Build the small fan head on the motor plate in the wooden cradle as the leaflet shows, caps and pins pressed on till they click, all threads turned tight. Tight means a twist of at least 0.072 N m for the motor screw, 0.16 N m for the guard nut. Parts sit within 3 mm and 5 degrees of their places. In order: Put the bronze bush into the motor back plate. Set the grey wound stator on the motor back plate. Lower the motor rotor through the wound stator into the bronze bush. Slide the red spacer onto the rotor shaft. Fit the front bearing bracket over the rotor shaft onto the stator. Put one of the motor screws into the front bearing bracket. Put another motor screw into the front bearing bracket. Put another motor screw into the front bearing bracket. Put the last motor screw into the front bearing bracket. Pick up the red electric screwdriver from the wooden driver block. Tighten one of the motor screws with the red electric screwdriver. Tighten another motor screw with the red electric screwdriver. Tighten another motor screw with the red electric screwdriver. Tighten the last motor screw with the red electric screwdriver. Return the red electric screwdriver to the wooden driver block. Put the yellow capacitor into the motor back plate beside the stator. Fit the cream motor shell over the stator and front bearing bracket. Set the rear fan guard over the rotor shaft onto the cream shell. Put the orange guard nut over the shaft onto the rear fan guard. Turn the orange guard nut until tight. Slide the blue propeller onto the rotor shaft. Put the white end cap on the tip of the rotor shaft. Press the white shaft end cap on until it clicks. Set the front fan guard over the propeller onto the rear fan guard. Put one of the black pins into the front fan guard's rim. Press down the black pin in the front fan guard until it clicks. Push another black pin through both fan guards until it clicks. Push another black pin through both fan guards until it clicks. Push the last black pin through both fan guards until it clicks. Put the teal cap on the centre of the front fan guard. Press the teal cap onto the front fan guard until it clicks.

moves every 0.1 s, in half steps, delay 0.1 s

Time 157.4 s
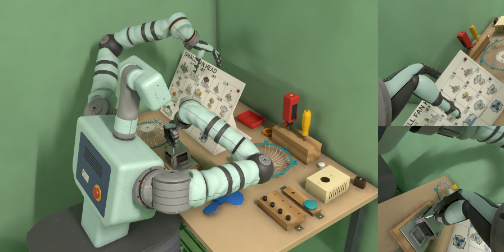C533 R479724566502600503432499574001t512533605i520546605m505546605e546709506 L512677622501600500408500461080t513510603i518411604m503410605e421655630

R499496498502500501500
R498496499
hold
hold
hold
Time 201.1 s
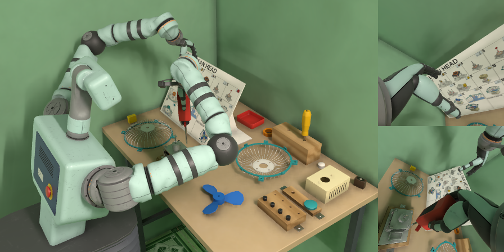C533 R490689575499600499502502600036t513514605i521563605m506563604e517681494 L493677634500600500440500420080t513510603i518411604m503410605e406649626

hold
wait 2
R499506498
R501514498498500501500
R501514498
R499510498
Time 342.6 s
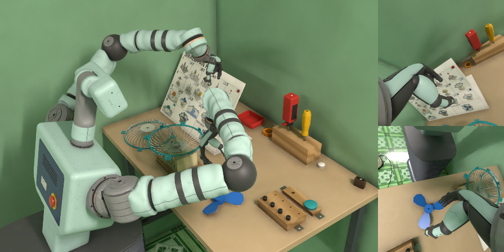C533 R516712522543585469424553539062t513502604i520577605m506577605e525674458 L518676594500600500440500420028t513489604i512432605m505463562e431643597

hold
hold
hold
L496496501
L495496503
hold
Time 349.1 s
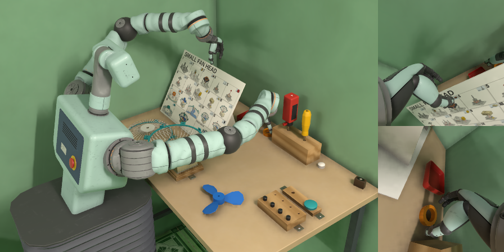C533 R573745621526597501496500600062t513502604i520577605m506577605e524702537 L521676638500600500439500421028t513489604i512432605m505463562e435643642

R497510497
R495524496
R495524496
R497518497
R497510497
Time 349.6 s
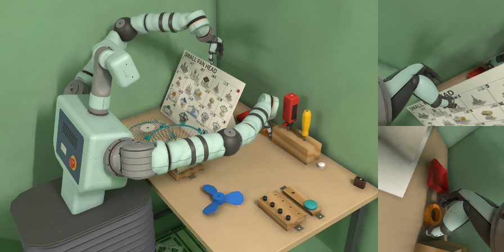C533 R573750621526597501496500600062t513502604i520577605m506577605e523705537 L521676638500600500439500421028t513489604i512432605m505463562e435643642

R494500498499498498500
hold
R494498498500500500500
Rt500504500i500497500m500497500
Rt500510500i500491500m500491500
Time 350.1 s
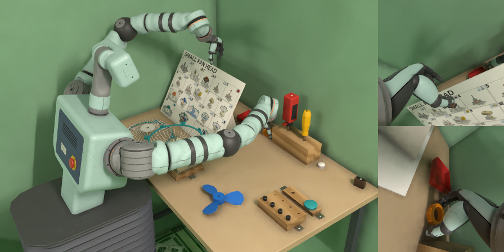C533 R573751621526596501495500600062t513502604i520577605m506577605e523705537 L521676638500600500439500421028t513489604i512432605m505463562e435643642

Rt500513500i500487500m500488500
Rt499513500i500487500m500488500
R497498495t500501500i500499500m499500500
Rt500504500i500499500m499499500
Rt501510499i500498500m500496499
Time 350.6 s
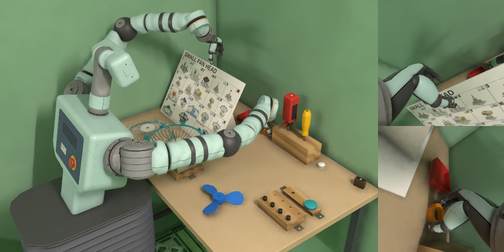C533 R573751621526597502495500600042t513512605i520567605m506566605e523706537 L521676638500600500439500421028t513489604i512432605m505463562e435643642

Rt501513498i500495500m500494499
hold
Rt500513498i499491499m500491498
Rt500512498
hold
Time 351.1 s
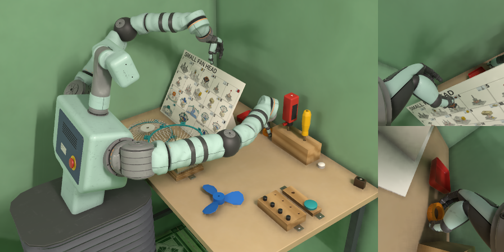C533 R573751621526597502495500600039t513515604i520567605m505567605e523706537 L521676638500600500439500421028t513489604i512432605m505463562e435643642

hold
R497476497
R497448497
R497414495
R498388493
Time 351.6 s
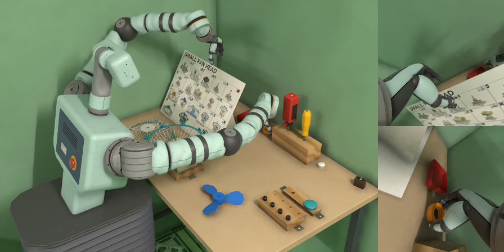C533 R573744621526597501495500600039t513514604i520566605m505566605e524701536 L522677638500600500439500421028t513489604i512432605m505463562e435643642

R497378489
R499376483
R500378477
R502380471
R501384469
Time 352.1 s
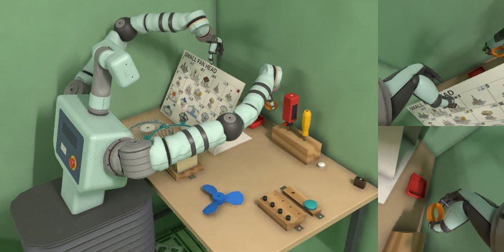C533 R574715617526596501495500600039t513514604i520566605m505566605e525687536 L521676638500600500439500421028t513489604i512432605m505463562e435643642

R499394466
R499420462
R495450455e508474471
R488474436
R478490418
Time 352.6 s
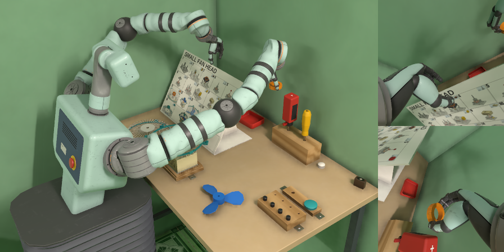C533 R575690606526596501495500600039t513514604i520566605m505566605e526675526 L521676639500600500439500421028t513489604i512432605m505463562e435643642

R456498416
R433502424
R411506440
R404508459
R423506477
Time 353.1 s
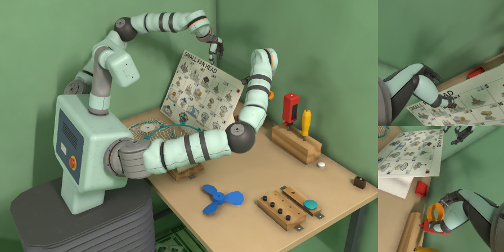C533 R558691587528596502496500600039t513514604i520566605m505566605e530678498 L521676638500600500439500421028t513489604i512432605m505463562e435643642

R451502490
R474500496
hold
hold
hold
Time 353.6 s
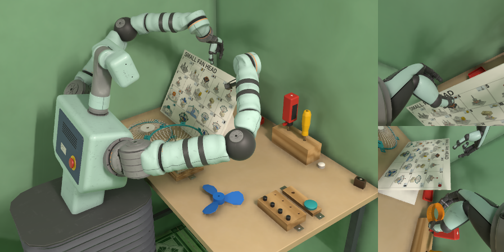C533 R550691584526596501495500600039t513514604i520566605m505566605e529678495 L521677638500600500439500421028t513489604i512432605m505463562e435643642

hold
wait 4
R498498501
R499498502
hold
hold
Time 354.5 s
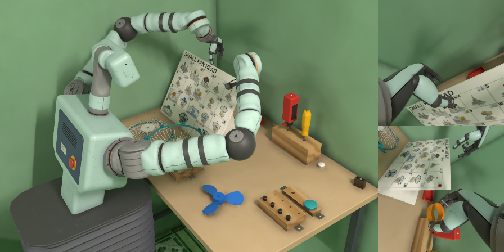C533 R550692585526597501495500600039t513514604i520566605m505566605e529678495 L521676638500600500439500421028t513489604i512432605m505463562e435643642

R496496501
B500499500
B500491500
B500477500
B500463501
B500452501
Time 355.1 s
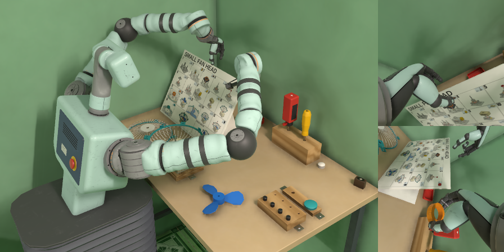C533 R552691581527596500495501600039t513514604i520566605m505566605e534678488 L524677635501600499439500420028t513489604i512432605m505463562e440643634

B500447500
B500449500
B500457500
B500470500
B500485500
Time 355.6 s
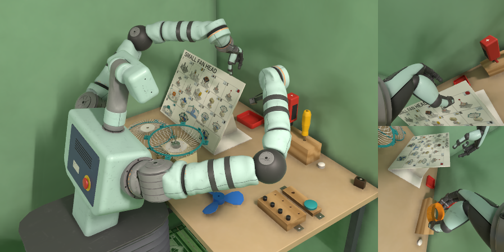C533 R568692556526597502495499600039t513514604i520566605m505566605e548678468 L540676610500600501439500420028t513489604i512432605m505463562e453643614

hold
hold
hold
hold
hold
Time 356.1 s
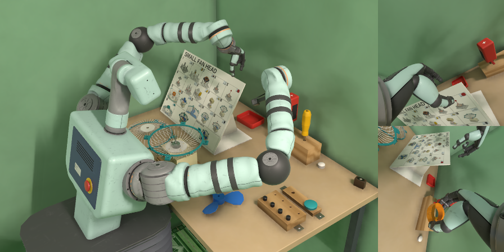C533 R568692557526596501495500600039t513514604i520566605m505566605e548678467 L540676610500600500439500420028t513489604i512432605m505463562e454643613

hold
hold
hold
hold
R476502503500490500500
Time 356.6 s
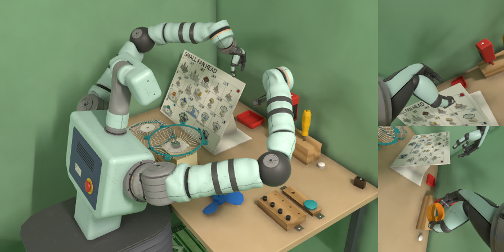C533 R568692556526597501495500600039t513514604i520566605m505566605e548678467 L540676609500600500439500420028t513489604i512432605m505463562e454643613

R450508508500478500500
R423516515500466500500
R400522523500456500500
R386524525500450500500
R384526524499448502500
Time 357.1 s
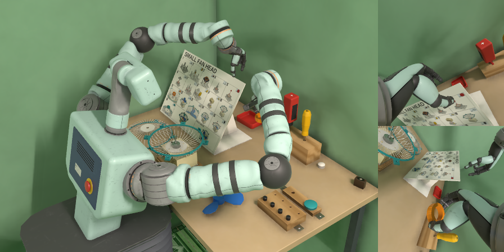C533 R550696560525596509467500594039t513514604i520566605m505566605e549682469 L540676609500600500439500420028t513489604i512432605m505463562e454643613

R382526524499448502500
R382528524499446502500
R384528524499446502500
R384526524499448502500
R384526524499448502500
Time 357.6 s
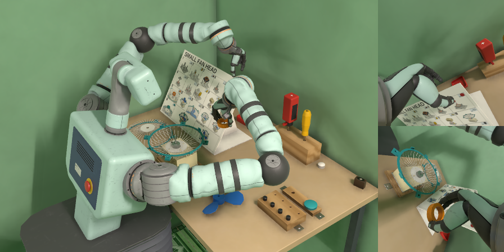C533 R521704566519596518429500570039t513514604i520566605m505566605e550687479 L540676609500600500439500420028t513489604i512432605m505463562e454643613

R384526524499446502500
R384526524500448500500
R389526524500450500500
R411526520501456502500
R436528512501466502500
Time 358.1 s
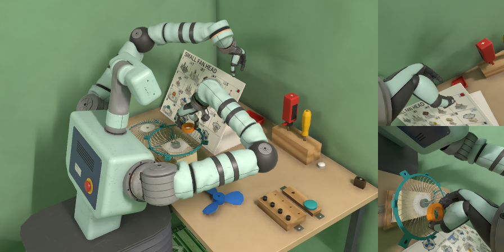C533 R488712574507597525403501524039t513514604i520566605m505566605e544695505 L540676609500600500439500420028t513489604i512432605m505463562e454643613

R461542505500482500500
R480554503
R492550500
R496536499
R499518498
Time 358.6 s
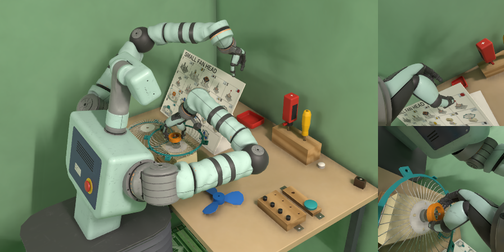C533 R480724576504597525401500513039t513514604i520566605m505566605e542703509 L540676609500600500439500420028t513489604i512432605m505463562e454643613

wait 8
R499498498
hold
R499496498
R499496498
hold
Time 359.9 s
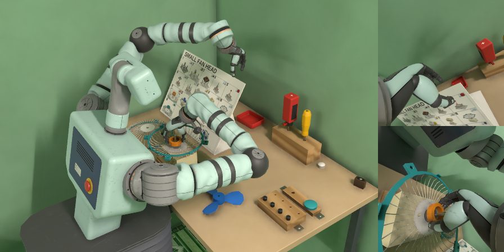C533 R480727576504597525401500513039t513514604i520566605m505566605e542705508 L540676609500600500439500420028t513489604i512432605m505463562e454643613

hold
R500498500498500501500
R501500502497500503500
hold
hold
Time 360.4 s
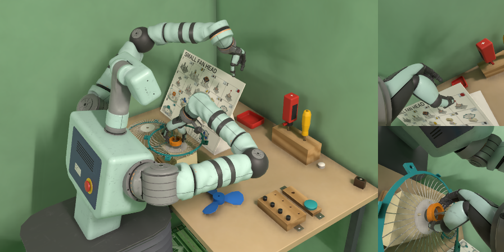C533 R481727576502597524401499513039t513514604i520566605m505566605e542705508 L540676609500600500439500420028t513489604i512432605m505463562e454643613

hold
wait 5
R498496499498500499500
R498498499
R498500499
R499502498
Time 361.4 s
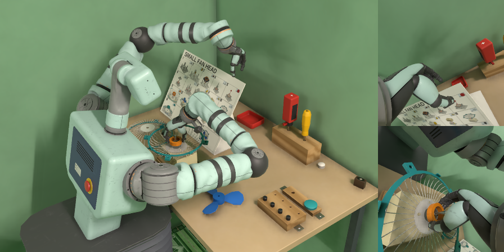C533 R481727576502597523401499513039t513514604i520566605m505566605e542705509 L540676609500600500439500420028t513489604i512432605m505463562e454643613

R499502498
R499502498
hold
R498500499
R498500499
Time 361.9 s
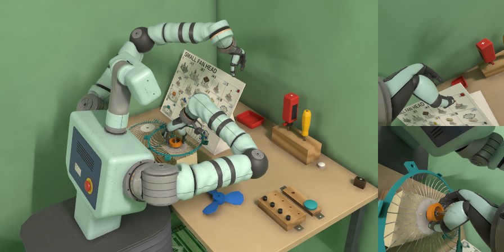C533 R481728576502597523401499513039t513514604i520566605m505566605e542706508 L540676609500600500439500420028t513489604i512432605m505463562e454643613

hold
R499498498
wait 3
Rt501507499i500496500m500497500
Rt500499500i500499500m500499500
Ri500501500m500501500
Rt500499500i500502500m500502500
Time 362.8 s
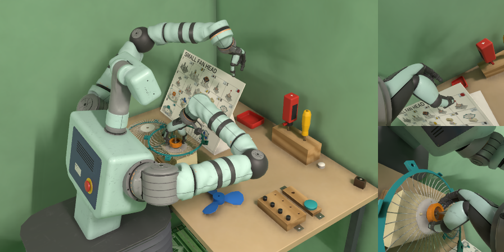C533 R481729576502597523401499513044t513512604i520568605m505568605e542706508 L540676610500600500439500420028t513489604i512432605m505463562e454643613

Rt500498500i500502500m500502500
Rt500498500i500503500m500503500
Rt500493500i500506500m500506500
Ri500504500
Ri500503500m500503500
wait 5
R500496523475500501500
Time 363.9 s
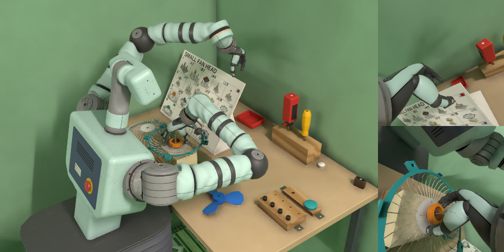C533 R481729576502597523401499513056t513505604i520574605m505573605e542706508 L540676609500600500439500420028t513489604i512432605m505463562e454643613

R497496547453500505500
R471498542466500502500
R451498519
R474496495500500500500
R509496478
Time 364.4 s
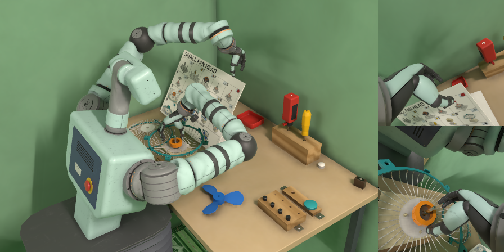C533 R475729583501600500401501512057t512504604i520574605m505573605e534699521 L540677610500600500439500420028t513489604i512432605m505463562e454643613

R518498468
R509498461t504501500
R497496462
R484496464t505503501
R472498473t505504501
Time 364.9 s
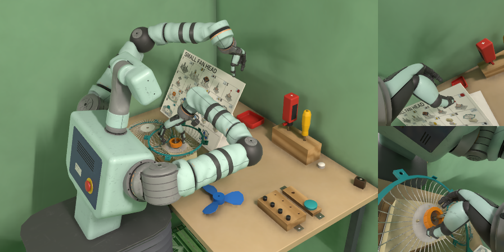C533 R477729575500600501401500512059t511502604i520574605m505573605e539700515 L540677610500600500439500420028t513489604i512432605m505463562e454643613

R477498479t504506501
R533498474
R585498473t500506500
R558498488t498501500
R505498512t497499500
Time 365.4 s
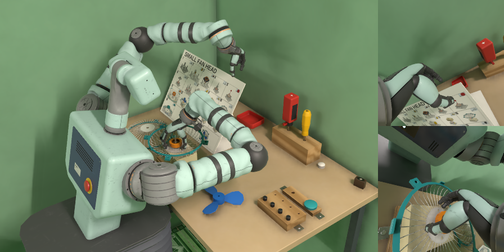C533 R484729568500600501401500513054t516507605i520574605m505574605e543700507 L540676610500600500439500420028t513489604i512432605m505463562e454643613

R485496535t498498500
R489498551
R503498555
R514498550m499496500
R523498534
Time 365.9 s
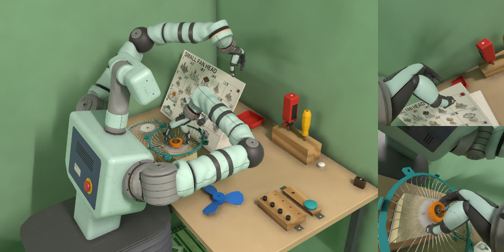C533 R483729578500600500401500512057t513506605i521576605m505575606e539699515 L539676610500600500439500420028t513489604i512432605m505463562e454643613

R520498518i499496500m500500499
R463496506i499495500
R411496499i499494500m500501500
R437496488i500498500
R492498477i500501500
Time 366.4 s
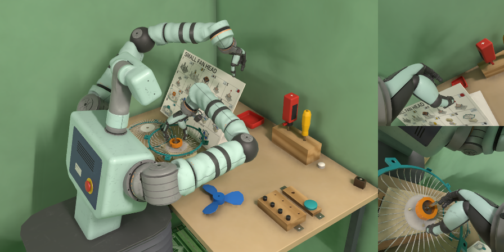C533 R476729583501600500401501512056t513505605i520572605m505574605e534699521 L540676609500600500439500420028t513489604i512432605m505463562e454643613

R516498467
R511498462
R495496459t505502500
R482496461
R473498471t505505500
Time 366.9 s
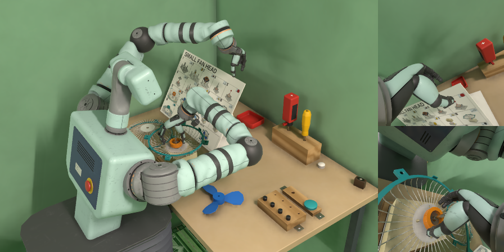C533 R477729576500600501401500512059t510502604i520574605m505574605e538700516 L540677610500600500439500420028t513489604i512432605m505463562e454643613

R477498479
R532498476t502507500
R585498473t500505500
R560498488t498500500
R505498512
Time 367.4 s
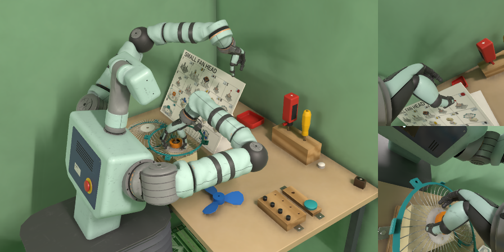C533 R484729568500600501401500513054t515507604i520574605m505574605e543700507 L540676610500600500439500420028t513489604i512432605m505463562e454643613

R484496535t498498500
R489496551
R503498555t499499500
R515500548m499496499
R524498532
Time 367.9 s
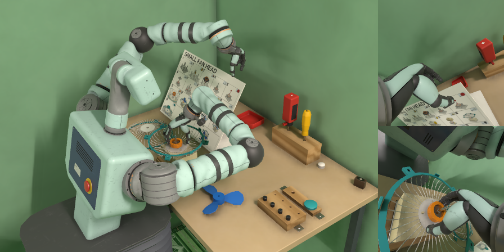C533 R483729579500600500401500512057t513506604i520577605m505574605e538699516 L540676610500600500439500420028t513489604i512432605m505463562e454643613

R520496518i500496501m500499500
R462496508i500495500m500501500
R411498499i500494500
R437498488i500498500m500501500
R492498477i500501500
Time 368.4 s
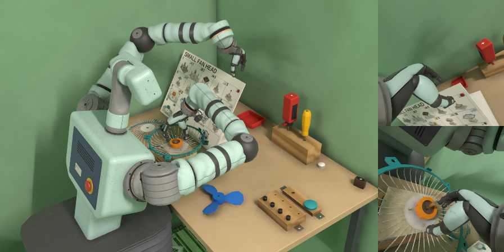C533 R476729583501600500401501512055t512505604i520572605m505574605e534699521 L540676610500600500439500420028t513489604i512432605m505463562e454643613

R516498467
R511496464t504502500
R504496474t505502501
Rt506503501
hold
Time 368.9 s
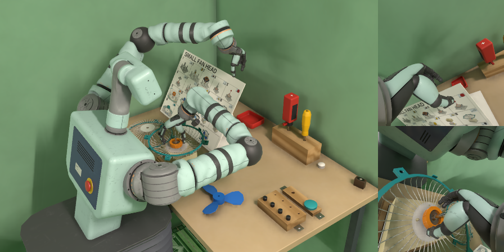C533 R478729577500600501401500512058t511503604i520573605m505574605e538700516 L540676609500600500439500420028t513489604i512432605m505463562e454643613

Rt504504500
Rt503505500
R495498494t503506500
R488498484
R481496473
